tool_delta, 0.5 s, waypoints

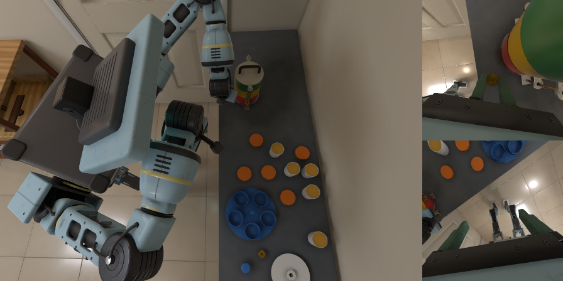R -85 649 220, 0 100 0, -37 0 -93, 110. L 16 890 535, 12 94 32, 93 0 -37, 26. Base. Camera 943, -6 94 35, 100 6 0

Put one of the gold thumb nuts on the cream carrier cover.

R500500500 L558533354507500479474 B500500500
